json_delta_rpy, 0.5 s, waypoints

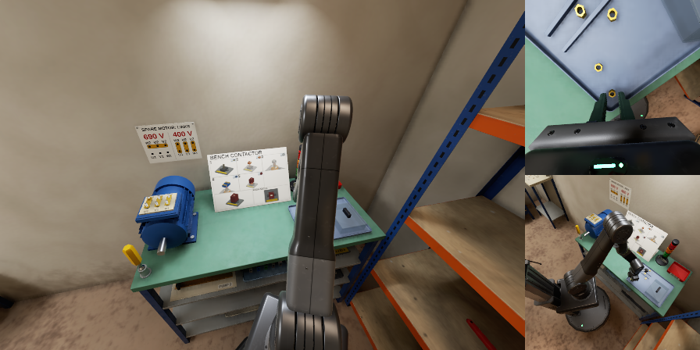R 473 32 38, 0 0 -100, -3 -100 0, 21. Base. Camera -87 34 739, 75 31 -59, 38 -93 0

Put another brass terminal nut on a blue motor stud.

{"arm": {"position": {"x": -0.3, "y": 0.5, "z": -18.3}}, "base": {"forward": 0.0, "left": -0.1, "turn_left": 0.0}}
